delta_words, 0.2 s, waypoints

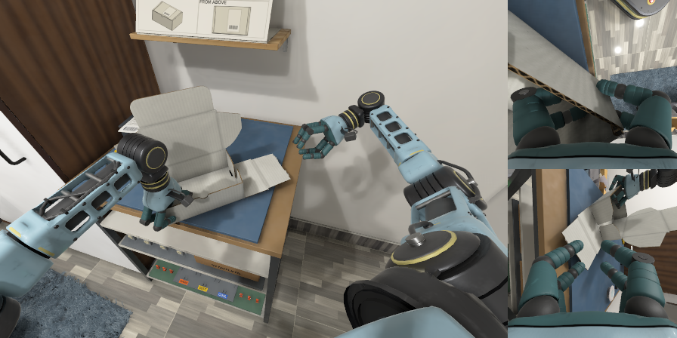R 143 390 507, -85 47 -24, -51 -84 16, 23, tips 19 -20 131, 19 20 131, -19 20 131, -19 -20 131. L -219 482 330, -1 100 1, -44 1 -90, 6, tips 19 12 106, 19 -10 102, -19 -14 104, -19 13 104. Base. Head -33 43. Camera 508, 0 68 73, 100 0 0

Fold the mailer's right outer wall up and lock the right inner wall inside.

R right 13 down 17 away 4 tipaway 17 ccw 11 tipleft 1 open 1t500500500i500500500m500500500r500500500 L left 3 down 16 near 1 tipnear 1 close 6t500495496i500508497m500512494r500488493 B500500500
